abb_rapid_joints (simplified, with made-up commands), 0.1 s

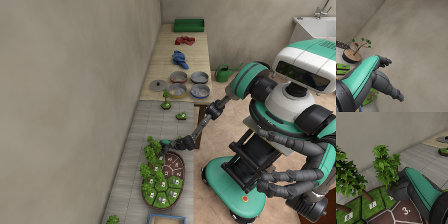R joints 20 20 -22 98 -25 -86 126, 572 -298 79, 67 -1 -74, -4 -100 -2, 1, tips 16 36 125, 16 58 125, 6 45 62, -10 43 56, -22 42 51. L joints 71 12 -6 116 23 -86 94, 524 131 681, 61 -79 -2, -79 -60 -13, 96, tips 15 12 123, 21 -106 124, 4 -106 125, -13 -107 122, -28 -104 102. Torso joints 296. Base. Camera 763 171 1001, -34 -58 -74, -83 56 -5
T_ROB_R: MoveAbsJ [19.9,20.4,-21.9,98.2,-25.1,-86.5,126.0], v10, fine, tool0;
T_ROB_R: g_MoveTo 0.7;
T_ROB_R: Set_thumb [15.6,36.1,124.7];
T_ROB_R: Set_index [16.2,58.3,125.3];
T_ROB_R: Set_middle [6.3,45.2,62.5];
T_ROB_R: Set_ring [-10.2,42.7,55.6];
T_ROB_R: Set_little [-22.0,42.0,50.7];
T_ROB_L: MoveAbsJ [71.3,11.8,-5.8,116.3,23.3,-85.7,93.5], v10, fine, tool0;
T_ROB_L: g_MoveTo 96.0;
T_ROB_L: Set_thumb [15.1,12.0,123.1];
T_ROB_L: Set_index [21.1,-105.6,124.2];
T_ROB_L: Set_middle [4.0,-106.2,125.3];
T_ROB_L: Set_ring [-12.6,-106.9,121.5];
T_ROB_L: Set_little [-28.1,-104.4,102.2];
Set_torso [296.2];
Set_base [0.0,0.0,0.0];

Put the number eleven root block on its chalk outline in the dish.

T_ROB_R: MoveAbsJ [19.9,20.4,-21.9,98.6,-25.1,-86.7,125.9], v20, fine, tool0;
T_ROB_R: g_MoveTo 2.1;
T_ROB_R: Set_thumb [15.8,35.3,124.6];
T_ROB_R: Set_index [16.3,59.3,125.3];
T_ROB_R: Set_middle [6.3,45.2,62.4];
T_ROB_R: Set_ring [-10.4,43.0,55.2];
T_ROB_R: Set_little [-21.5,41.5,51.0];
Set_base [0.0,0.1,0.0];
